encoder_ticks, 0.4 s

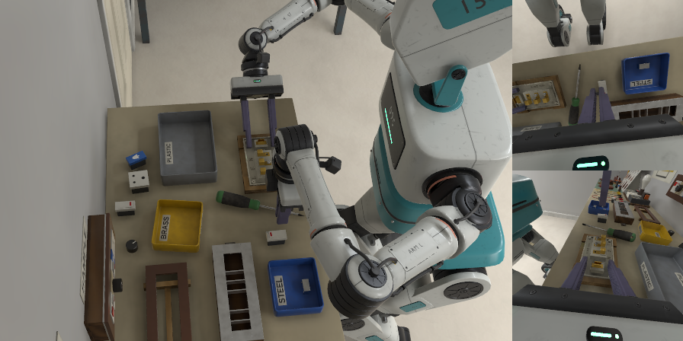R joints 74 65 -86 105 -41 56 -79, 408 -113 29, -9 85 -51, 99 11 0, 50. L joints 110 41 -94 117 -72 91 -98, 373 140 87, 0 -1 -100, -10 99 -1, 8. Torso joints 205. Base. Camera 510 872 1243, -6 -59 -80, -100 2 5
2887,2782,1071,3242,1580,2687,1152,50,3301,2511,978,3382,1226,3080,933,8,205,0,0,2048

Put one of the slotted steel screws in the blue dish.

2887,2779,1064,3242,1565,2685,1156,50,3302,2710,981,3436,1207,3137,792,5,204,0,0,2048
